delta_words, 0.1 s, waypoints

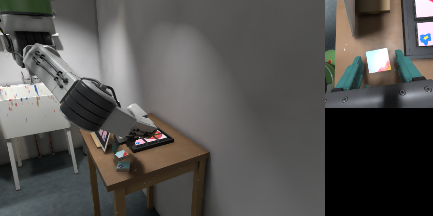R -175 476 842, -33 84 42, 79 0 61, 64. Base. Camera 525, 0 32 95, 100 -1 0

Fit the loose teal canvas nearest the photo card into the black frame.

R left 4 down 2 near 5 ccw 1 B500500500
